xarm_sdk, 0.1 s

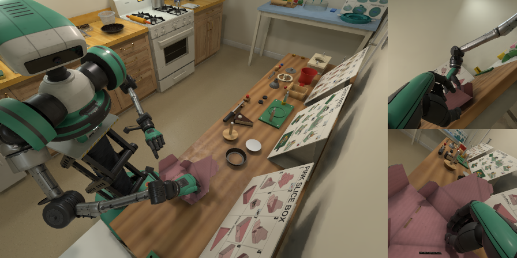R 535 -60 898, 3 15 -99, 52 84 14, 9, tips 15 36 124, 21 59 125, 4 60 125, -12 60 122, -28 62 109. L 348 24 933, 58 -51 -64, -49 42 -77, 16, tips 15 -29 124, 21 -76 125, 6 -44 74, -10 -40 66, -22 -39 59. Base. Camera 712 -393 1658, -27 64 -72, 93 36 -2
right.set_servo_cartesian([535.5, -59.7, 897.9, 171.9, -3.2, 148.8])
right.set_gripper_position(79)
right.move_thumb(15.0, 35.7, 123.9)
right.move_index(20.8, 59.4, 125.3)
right.move_middle(3.8, 59.7, 125.3)
right.move_ring(-12.4, 59.9, 121.7)
right.move_little(-28.1, 62.1, 109.5)
left.set_servo_cartesian([347.7, 23.5, 933.2, -129.9, -0.3, -131.1])
left.set_gripper_position(145)
left.move_thumb(14.7, -28.6, 124.4)
left.move_index(20.9, -76.1, 125.2)
left.move_middle(6.2, -43.7, 74.4)
left.move_ring(-9.6, -40.2, 66.3)
left.move_little(-21.7, -39.1, 59.2)
base.move(0.0, 0.0, 0.0)

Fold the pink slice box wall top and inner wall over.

right.set_servo_cartesian([535.6, -62.7, 891.6, 172.0, -3.3, 148.8])
right.set_gripper_position(103)
right.move_thumb(14.9, 32.7, 124.7)
right.move_index(20.8, 59.4, 125.1)
right.move_middle(3.8, 60.0, 125.0)
right.move_ring(-12.4, 59.8, 121.7)
right.move_little(-28.0, 62.0, 109.5)
left.set_servo_cartesian([348.5, 23.7, 933.0, -129.9, -0.3, -131.1])
left.set_gripper_position(142)
left.move_thumb(14.8, -28.7, 124.4)
left.move_index(20.8, -76.2, 125.2)
left.move_middle(6.1, -43.7, 74.4)
left.move_ring(-9.7, -40.2, 66.5)
left.move_little(-21.4, -39.2, 59.1)
base.move(-0.2, -0.1, 0.0)
